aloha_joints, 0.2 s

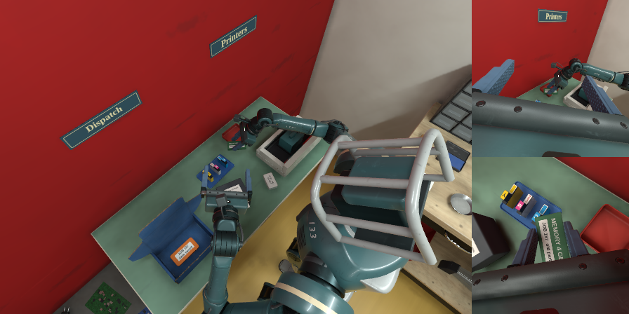R joints 32 47 -31 98 -119 67 -9, 547 -255 134, 47 34 -81, 59 -81 0, 42. L joints 36 23 -17 140 -122 66 1, 400 25 448, 52 -85 -7, -85 -51 -14, 110. Torso joints 500. Base. Camera 184 331 1141, 27 -45 -85, -85 -52 0
[0.633, 0.406, -0.305, 2.445, -2.136, 1.147, 0.024, 1.00, 0.563, 0.825, -0.545, 1.719, -2.074, 1.178, -0.149, 0.39, 0.500, 0.000, 0.000, 0.000]

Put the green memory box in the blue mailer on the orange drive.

[0.632, 0.407, -0.303, 2.446, -2.134, 1.147, 0.024, 1.00, 0.563, 0.825, -0.545, 1.721, -2.076, 1.178, -0.147, 0.35, 0.500, -0.002, 0.007, -0.005]
